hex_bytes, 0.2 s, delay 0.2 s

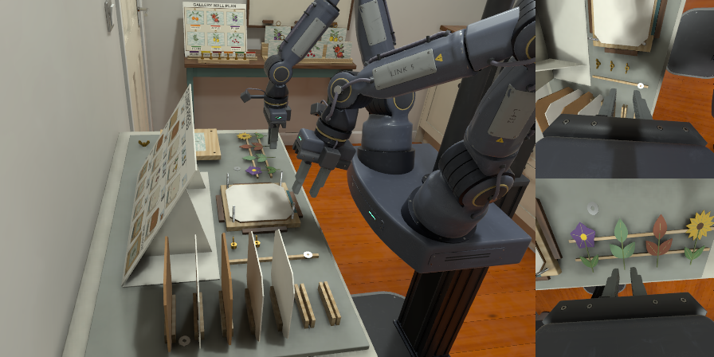R 53 586 1134, 0 100 0, -18 0 98, 20. L 111 482 734, -27 96 -5, 94 28 17, 30. Base. Camera 656, 4 53 85, 100 -7 0

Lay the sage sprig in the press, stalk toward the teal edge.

800800800800800800D2354C6E579E722808805B96800800800
